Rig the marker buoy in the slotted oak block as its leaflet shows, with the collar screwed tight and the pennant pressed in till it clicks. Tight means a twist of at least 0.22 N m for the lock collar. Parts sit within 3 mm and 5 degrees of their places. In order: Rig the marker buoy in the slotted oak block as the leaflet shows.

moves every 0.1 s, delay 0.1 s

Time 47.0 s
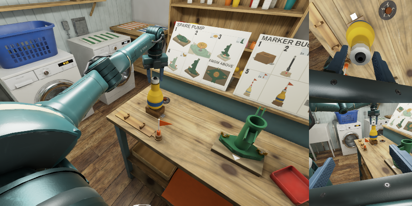C539 R593567247437507577576485564110e576599164 L502591411502600500590498544050e464548346 E536540

L501500500499447500500
L500500500499448500500
L500499500500447500500
L499500499500447500500
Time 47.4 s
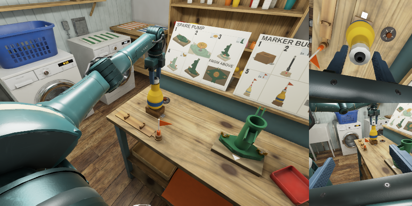C539 R593567247437507577576485564110e576599164 L502591411502600500533499594050e465548346 E536540

L499500500500447500500
L500500500499447500500
L501500500499459500500
L501500500500480500500
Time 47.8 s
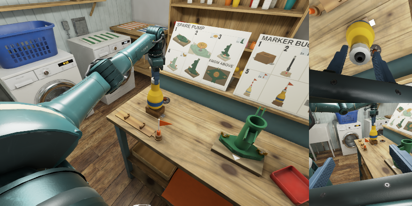C539 R593567247437507577576485564110e576599164 L502591411502600499463501593050e466549346 E536540

hold
hold
L499500500500500500460
L500500500500500500460
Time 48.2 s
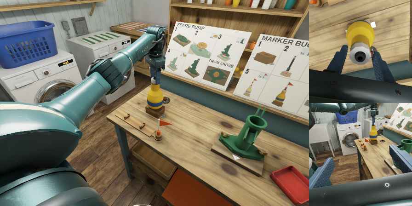C539 R593567247437507577576485564110e576599164 L502591411502600500458501591045e466549345 E536540

L500500500500500500460
L500500500500501500490
L500500500500512500490
L500501500500533500490
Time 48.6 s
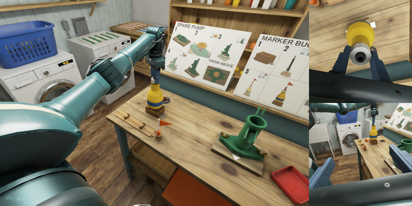C539 R593567247437507577576485564110e576599164 L502591410502600500460501592039e466549345 E536540

L500501500500547500500
L500501500500552500500
L500501500500553500500
L500501500500554500500e500501500
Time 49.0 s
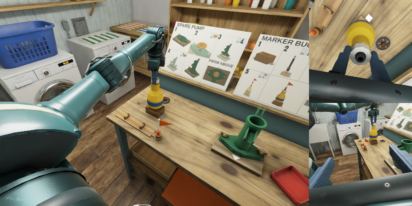C539 R593567247437507577576485564110e576599164 L502591410502600500535500594039e465548346 E536540

L500501500500554500500
L500501500500553500500
L500501500500553500500
L500501500500552500500
